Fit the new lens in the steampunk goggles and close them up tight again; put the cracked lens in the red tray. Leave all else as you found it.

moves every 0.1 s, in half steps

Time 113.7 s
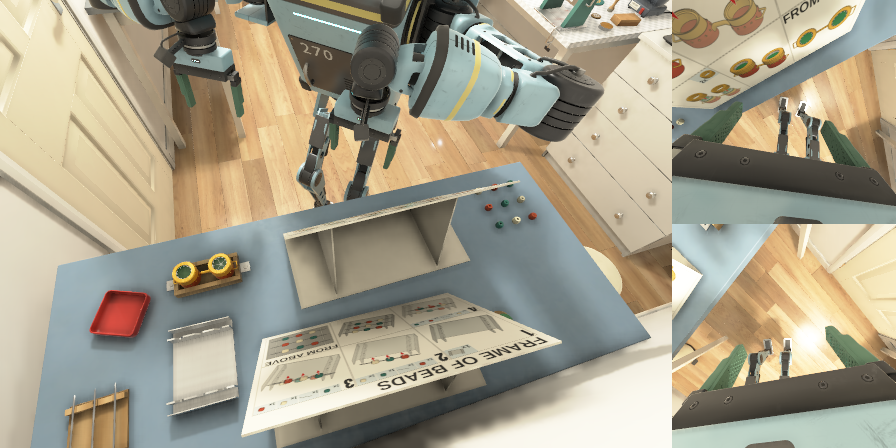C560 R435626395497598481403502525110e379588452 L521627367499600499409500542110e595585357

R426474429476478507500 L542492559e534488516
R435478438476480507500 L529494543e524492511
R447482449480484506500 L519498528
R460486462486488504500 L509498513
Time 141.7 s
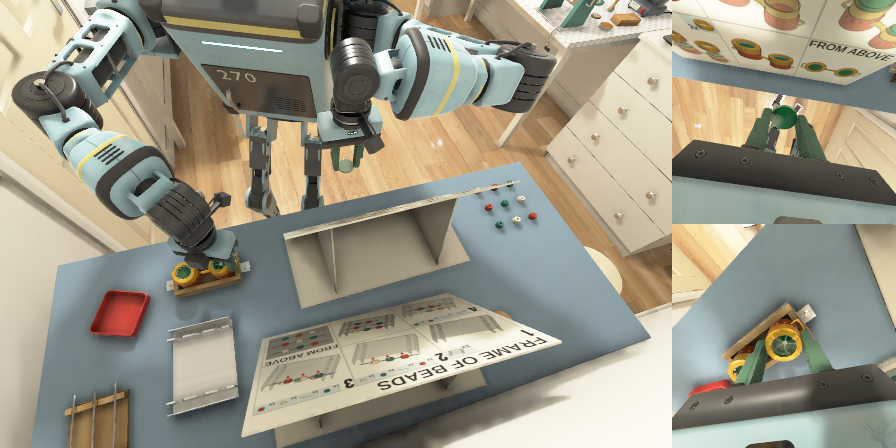C560 R442663316500600500600500494047e383600365 L511630360500600500402500479034e586587376

R500500500499392498500
R500500500500392500500e500494500
R500500500500390500500
R500500500499392498500
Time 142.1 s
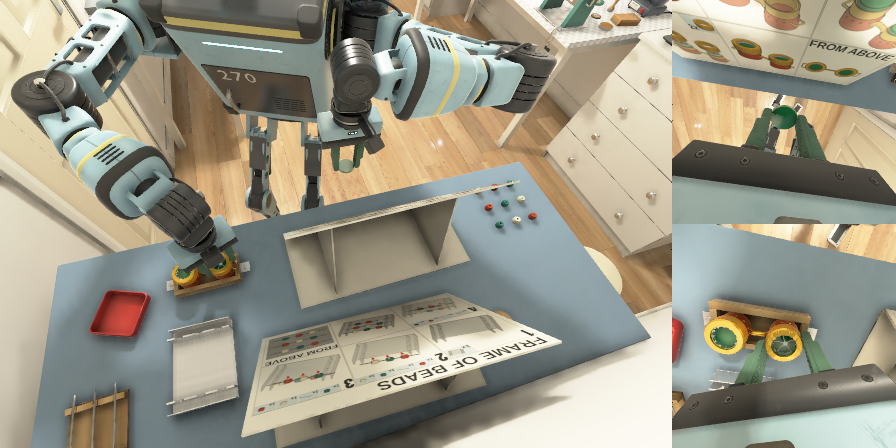C560 R442663316500600500572500570047e383600365 L511630360500600500402500479034e586587376

R500500500497392499500
R500500500498392501500
R500500500500392500500
R500500500500392500500
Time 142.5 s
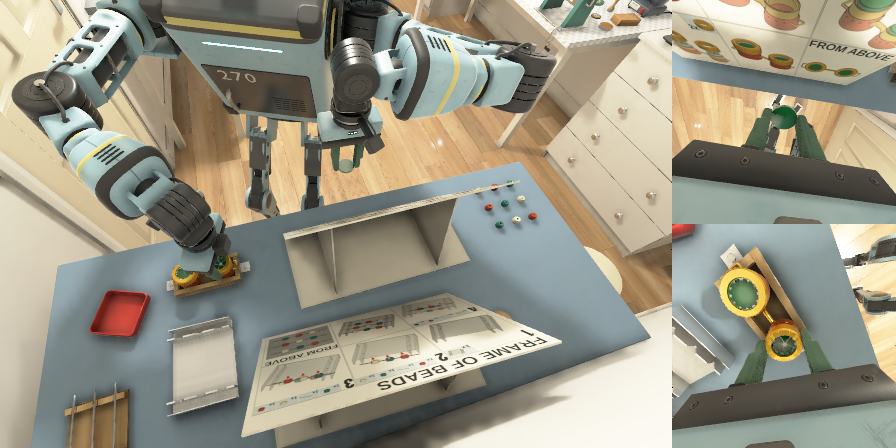C560 R442663316500600500497500600047e383600365 L511630360500600500402500479034e586587376

R499500498498392501500
R499500498497390499500
R500500500499392498500
R500500500500392500500
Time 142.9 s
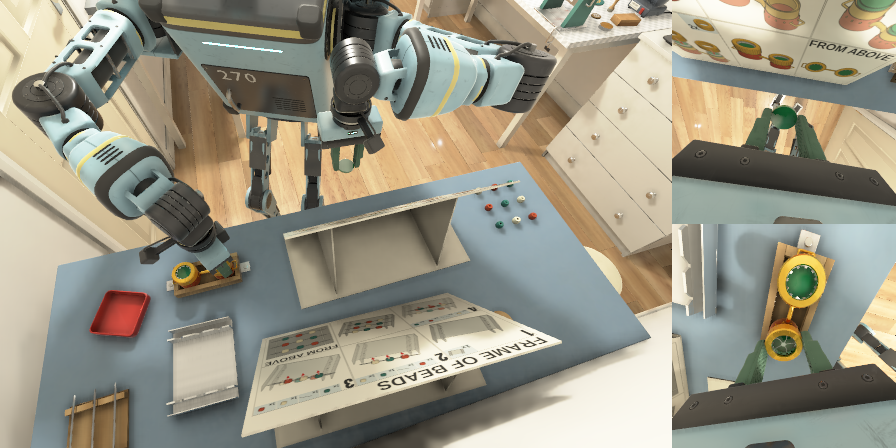C560 R442663316500600500424500566047e383601365 L511630360500600500402500479034e586587376

R500500500498394501500
R502500499498404501500
R502500499500422500509
R500500500499454498500
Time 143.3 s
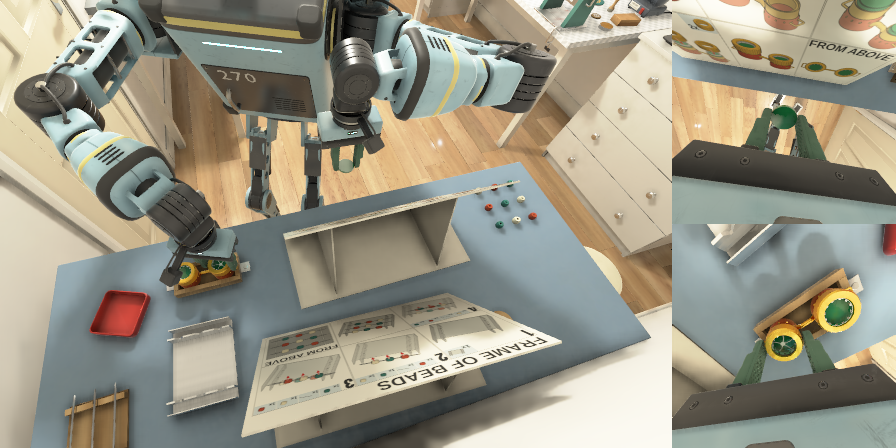C560 R442663316500600500400500506056e384601365 L511630360500600500402500479034e586587376

hold
hold
hold
hold
R500500500501524502500
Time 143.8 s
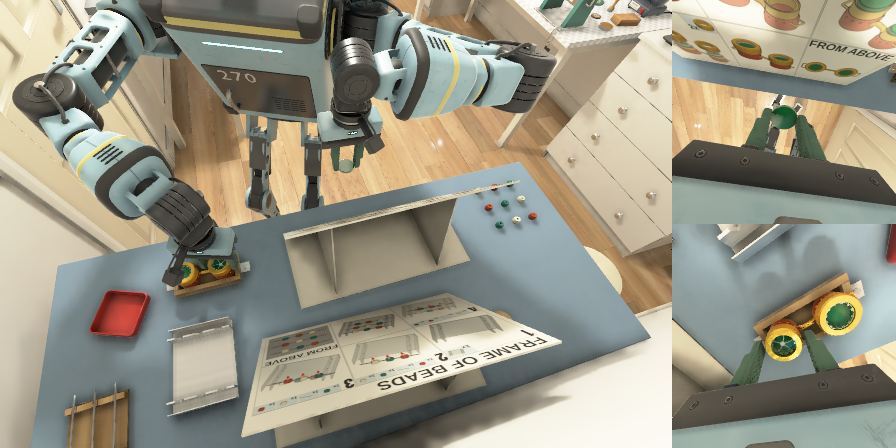C560 R442663316500600500400500506056e383601365 L511630360500600500402500479034e586587376

R500500500501550502500
R500500500500576500500
R500500500502596499500e500494500
R500500500502604499500
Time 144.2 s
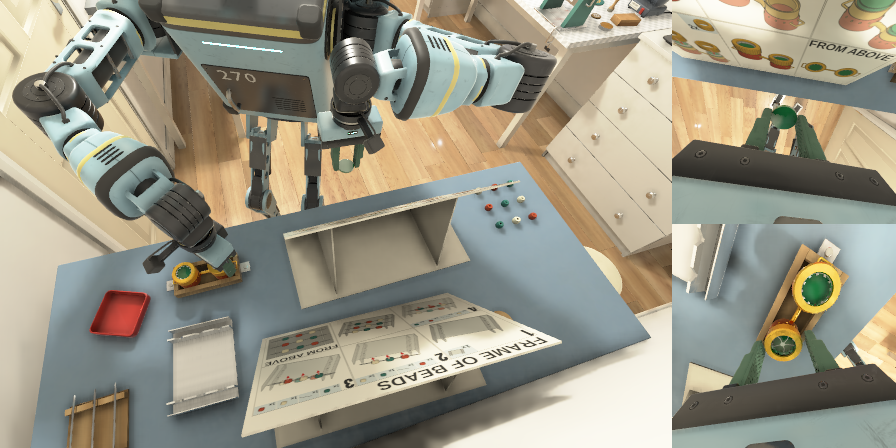C560 R442663316500600501422500563056e383601365 L511630360500600500402500479034e586587376

R502500499500608500500
R500500500500608500500
R500500500500606500500
R499500498500608500500
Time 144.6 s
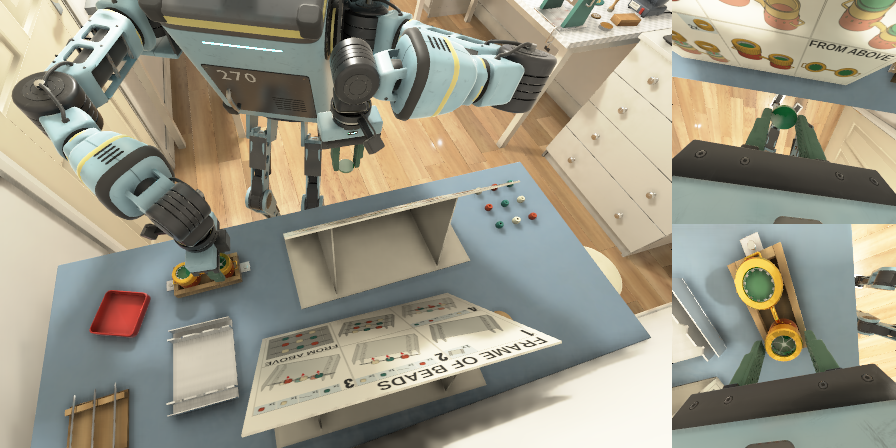C560 R442663316500600500494500600056e383600365 L511630360500600500402500479034e586587376

R500500500502608499500
R500500500502608499500
R500500500500608500500e502492499
R500500500500606500500
